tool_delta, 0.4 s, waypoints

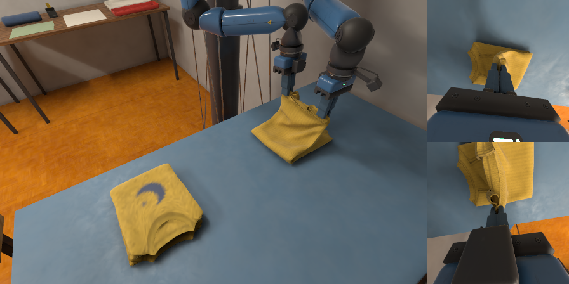R 230 436 675, 5 99 -14, -86 -3 -51, 4. L 310 435 548, -3 100 -1, -86 -3 -51, 7. Base. Camera 1362, -4 70 71, 100 5 0

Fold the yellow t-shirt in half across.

R495481526497504500499 L500484526496501499501 B500500500
